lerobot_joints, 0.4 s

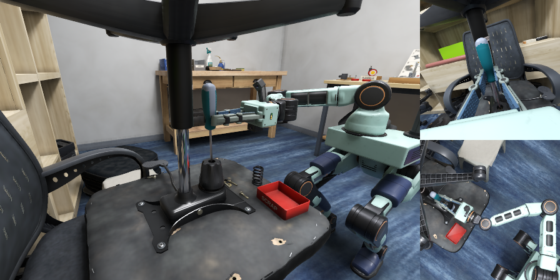R joints 69 97 89 123 -5 -49 86, 702 -33 773, 100 9 2, 9 -100 2, 21. Torso joints 25. Base. Camera 942 390 886, -45 -83 -33, -88 47 0
{"j1.pos": 68.9, "j2.pos": 97.5, "j3.pos": 89.0, "j4.pos": 123.0, "j5.pos": -5.3, "j6.pos": -49.0, "j7.pos": 85.6, "grip.pos": 15, "t1.pos": 25.2, "forward.pos": 0.0, "left.pos": 0.0, "turn_left.pos": 0.0}

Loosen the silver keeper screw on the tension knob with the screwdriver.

{"j1.pos": 75.7, "j2.pos": 94.9, "j3.pos": 88.6, "j4.pos": 110.6, "j5.pos": -2.4, "j6.pos": -7.1, "j7.pos": 86.3, "grip.pos": 0, "t1.pos": 25.0, "forward.pos": -0.2, "left.pos": 0.1, "turn_left.pos": 0.0}
